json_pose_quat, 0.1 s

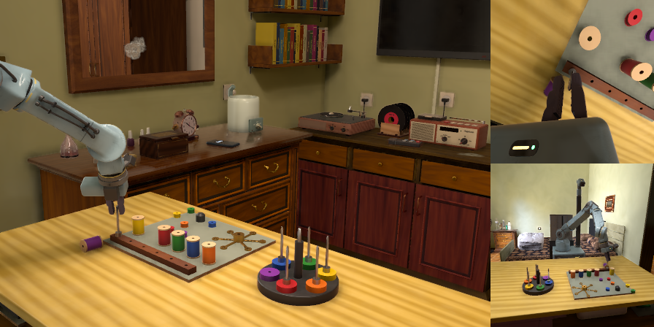R 614 264 92, 27 22 -94, 67 -74 2, 13. Base. Camera -86 -806 527, 71 66 -25, 68 -73 1
{"arm": {"position": [0.614, 0.264, 0.092], "rotation": [0.054, -0.918, -0.356, -0.166], "gripper": 0.013}, "base": [0.000, 0.000, 0.000]}

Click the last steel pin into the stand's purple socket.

{"arm": {"position": [0.611, 0.266, 0.085]}}
